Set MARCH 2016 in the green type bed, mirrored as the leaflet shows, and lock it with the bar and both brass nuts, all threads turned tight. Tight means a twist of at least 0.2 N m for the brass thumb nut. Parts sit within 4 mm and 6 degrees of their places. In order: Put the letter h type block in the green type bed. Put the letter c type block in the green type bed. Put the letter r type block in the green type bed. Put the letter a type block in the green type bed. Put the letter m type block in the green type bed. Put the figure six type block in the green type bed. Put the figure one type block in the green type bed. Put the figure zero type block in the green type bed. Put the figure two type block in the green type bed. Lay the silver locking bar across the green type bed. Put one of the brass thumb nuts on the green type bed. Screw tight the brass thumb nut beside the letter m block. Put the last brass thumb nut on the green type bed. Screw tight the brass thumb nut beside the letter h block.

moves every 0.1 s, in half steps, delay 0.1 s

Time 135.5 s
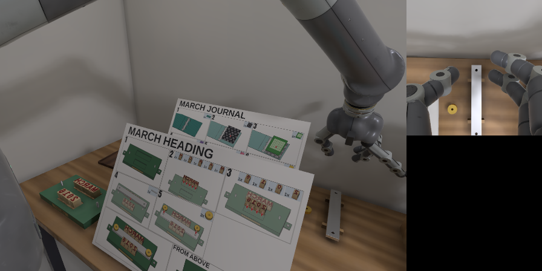C525 R604579383529586541584497446042t500466676i530531678m500531678r470624657e503465327

R510582490506500492500t500501500i500499500m500499500r500499500
R506566492r500500499
R503548495m500501500r500503497
R501532498501500498500r500503497
R500516500
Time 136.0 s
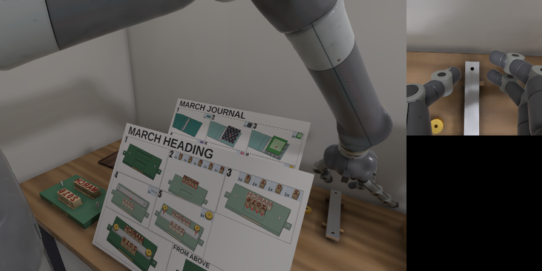C525 R606598381532584544585495447039t500468676i530530678m500530678r470620661e513477322

hold
Rr500503497
Rr500506495
R500500500
R500508500r500505496
R499518502r500503497
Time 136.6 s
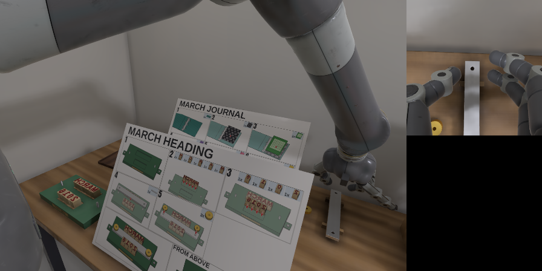C525 R606599381533584544584495447039t500468676i530530678m500530678r470622660e513478321

R499526502
R498530499
R498530499
R500528500
R500524500
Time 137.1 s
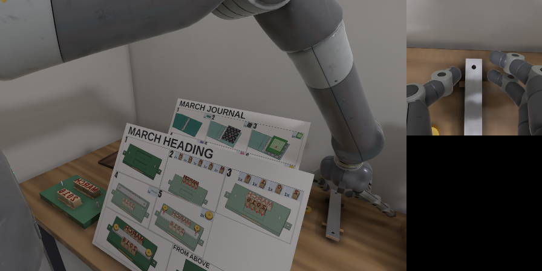C525 R606606381533584544584495447039t500468676i530530678m500530678r470625657e515483321

R500518500
hold
R500502500
hold
R500500500
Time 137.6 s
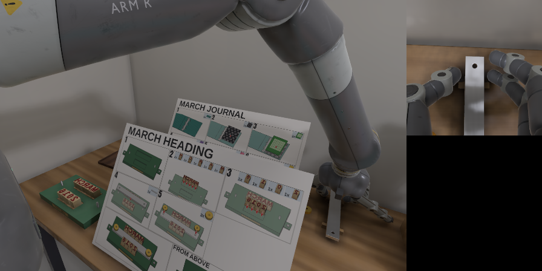C525 R606610381533584544584495447039t500468676i530530678m500530678r470625657e516486321

Rt500504500i500496500m500496500
Rt500505500i500495500
Ri500495500m500496500
Rt500505500i500495500m500496500
Rt500505500i500495500m500496500
Ri500495500m500496500
Rt500499500i500495500m500501500
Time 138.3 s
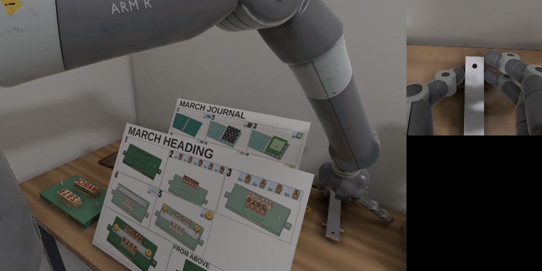C525 R606610381533584544584495447027t500474676i530522678m500525678r470625657e516486321

Rt500499500i500495500m500501500
Ri500495500
Ri500495500
Ri500495500
Ri500495500
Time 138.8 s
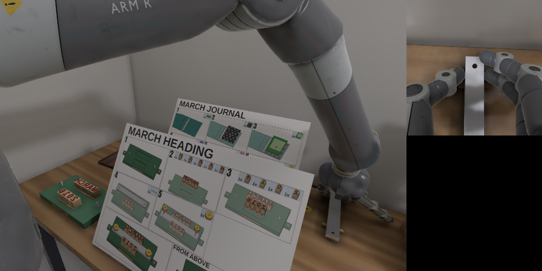C525 R606610381533584544584495447028t500474676i530515678m500525678r470625657e516486321

Ri500495500
Ri500495500
Rt500509497i500494497m500493498r500497503
Rt500518494i500489494m500486496r500493506
Rt500524490i500485492m500481493r500493506
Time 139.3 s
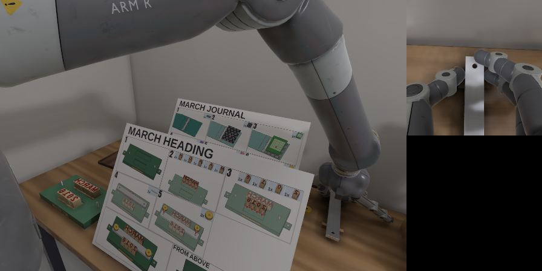C525 R606610381533584544584495447026t500475676i530507678m500525678r470625657e516486321

Rt500521491m500480493r500492506
Rt500519492m500477492r500492506
Rt500517493i500498499r500492506
Ri500499500m500475491r500492505
Rr500492505
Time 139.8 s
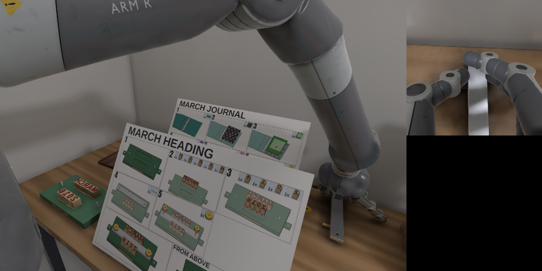C525 R606610381533584544584495447022t500481674i530493670m500527678r470612667e516486321

R500500500496500503500r500492505
R502496501489500508500m500474491r500492505
R502494505481500510500
R502492505475500512500
R499490502477500513500
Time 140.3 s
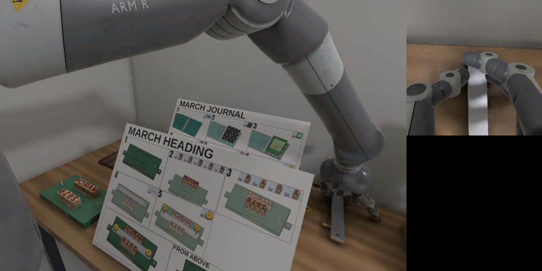C525 R607610381529588538585495447022t500481674i530492670m500527678r470600674e513489328

R498486499481500510500
R496478491486500509500
R491470484490500506500
R489464478491500504500m500473490
R486464479490500506500
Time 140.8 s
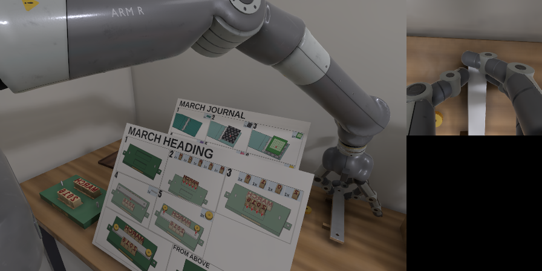C525 R605605379520595523585494448022t500481674i530491669m500527678r470599675e508492335

R490470485493500505500
R492482489494500503500
R497490494
hold
hold
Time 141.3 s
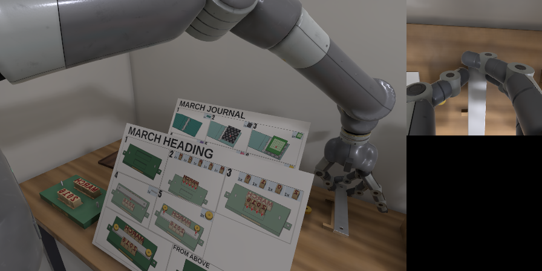C525 R603599375518597518585494448022t500481674i530491669m500527678r470599675e506487337

R501496498
R500490500
R498486499
R498488499499498502500
R497490496500496500500
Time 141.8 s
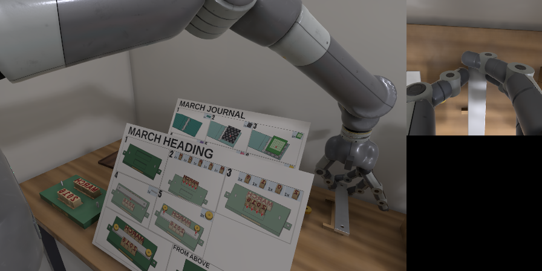C525 R603597375518597518585494448022t500481674i530491669m500527678r470599675e506486336

R496490491500494500500
R491486486500492500500t500516494i500501501m500472489
R490484485503488499500
R485482481503486499500e495466488
R484476475502484501500
